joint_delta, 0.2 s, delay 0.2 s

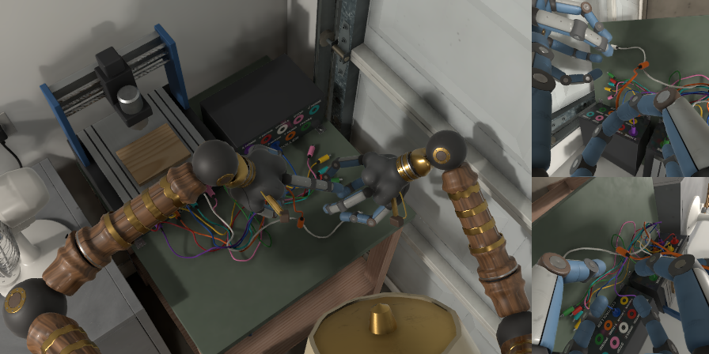R joints 40 37 -50 103 76 -96 -3, 678 -68 1002, 3 74 -67, 73 45 52, 62, tips 0 -41 179, 40 0 179, 0 41 179, -40 0 178. L joints 47 72 -76 118 76 -79 52, 671 56 1096, 26 -44 -86, -92 17 -36, 0, tips 0 8 163, 124 0 174, 0 -8 164, -115 0 177. Torso joints 354. Base. Camera 4 114 2301, 50 -2 -87, -9 -100 -3

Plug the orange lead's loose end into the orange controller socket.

R491523513513519489531501t500500500i500500500m500500500r500500500 L495515518498520491505500t500491493i505500496m500514489r500500500 B500500500
